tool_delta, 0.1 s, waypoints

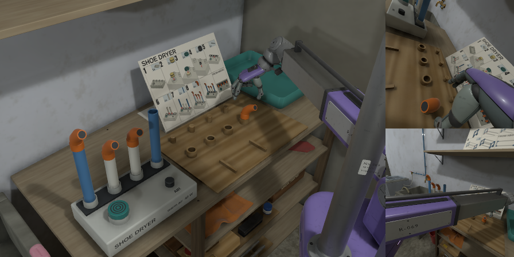R 213 782 1267, 0 100 -1, -100 0 2, 81, tips 15 0 122, 24 95 122, 6 95 123, -9 31 78, -18 32 70. Base. Camera 918, 0 60 80, 100 0 0

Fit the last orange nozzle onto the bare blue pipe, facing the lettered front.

R500500518500500500486t500509500i500491501m500492500r500500499l500500501 B500500500
